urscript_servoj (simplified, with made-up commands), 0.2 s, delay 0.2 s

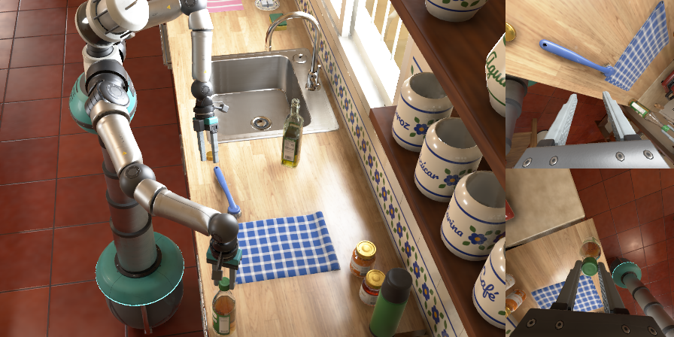R joints 54 80 -43 44 -103 94 76, 277 -653 232, -1 0 -100, -91 42 1, 30. L joints 112 0 -142 114 32 -7 19, 302 -117 149, 1 -53 -85, 61 -67 43, 50. Torso joints 440. Camera 174 -1537 1599, 13 68 -72, 99 -17 2
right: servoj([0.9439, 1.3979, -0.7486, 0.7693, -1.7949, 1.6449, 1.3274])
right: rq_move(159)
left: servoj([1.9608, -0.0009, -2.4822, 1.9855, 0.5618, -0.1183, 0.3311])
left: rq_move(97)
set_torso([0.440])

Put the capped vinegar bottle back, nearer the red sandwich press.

right: servoj([0.9360, 1.3993, -0.7503, 0.7761, -1.7884, 1.6396, 1.3333])
right: rq_move(255)
left: servoj([2.0332, -0.0571, -2.5653, 1.9956, 0.8366, -0.0760, 0.3886])
